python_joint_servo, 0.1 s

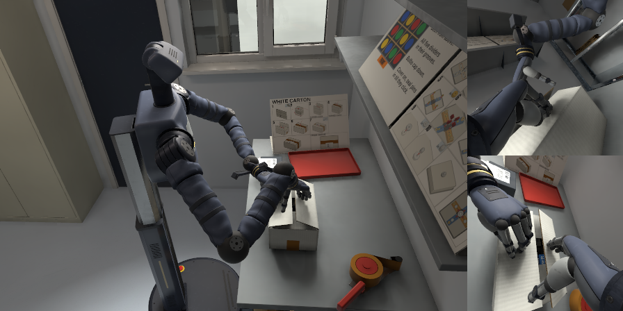R joints 33 50 -39 118 56 -77 9, 468 -195 173, -9 -9 -99, 76 63 -13, 96, tips 15 -12 123, 19 108 123, 3 107 126, -13 107 122, -28 104 103. L joints 49 27 -95 101 99 15 -49, 420 -140 144, 26 -70 -66, -23 62 -75, 0, tips 14 -45 123, 22 -50 125, 4 -50 125, -13 -51 121, -28 -49 109. Torso joints 842. Base. Camera 160 -1135 1095, 8 82 -57, 98 -16 -8
right.servo_j([0.577, 0.872, -0.683, 2.066, 0.979, -1.338, 0.150])
right.gripper.move(0.096)
right.move_thumb(0.015, -0.012, 0.123)
right.move_index(0.019, 0.108, 0.123)
right.move_middle(0.003, 0.107, 0.126)
right.move_ring(-0.013, 0.107, 0.122)
right.move_little(-0.028, 0.104, 0.103)
left.servo_j([0.859, 0.474, -1.659, 1.765, 1.732, 0.260, -0.849])
left.gripper.move(0.000)
left.move_thumb(0.014, -0.045, 0.123)
left.move_index(0.022, -0.050, 0.125)
left.move_middle(0.004, -0.050, 0.125)
left.move_ring(-0.013, -0.051, 0.121)
left.move_little(-0.028, -0.049, 0.109)
torso.move(0.842)
base.move(0.000, 0.000, 0.000)

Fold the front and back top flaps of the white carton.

right.servo_j([0.524, 0.874, -0.705, 2.061, 0.949, -1.293, 0.136])
right.move_thumb(0.015, -0.013, 0.123)
right.move_index(0.024, 0.099, 0.126)
right.move_middle(0.004, 0.107, 0.125)
right.move_ring(-0.013, 0.106, 0.122)
right.move_little(-0.028, 0.105, 0.102)
left.servo_j([0.856, 0.471, -1.660, 1.754, 1.723, 0.257, -0.840])
left.move_thumb(0.016, -0.047, 0.122)
left.move_index(0.021, -0.043, 0.123)
left.move_middle(0.004, -0.049, 0.125)
left.move_ring(-0.012, -0.051, 0.122)
